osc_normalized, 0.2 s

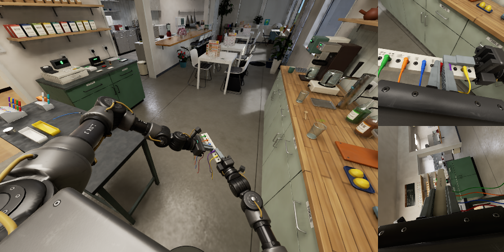R 617 81 119, 71 71 1, 0 0 -100, 19. L 608 117 146, 53 -68 -50, -79 -62 1, 6. Head 24 41. Camera 127 35 725, 69 31 -66, 41 -91 0

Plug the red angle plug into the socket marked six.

[0.000, 0.000, 0.000, 0.000, 0.000, 0.000, 1.00, 0.002, -0.005, 0.042, 0.014, -0.003, -0.002, 1.00, 0.000, 0.000]
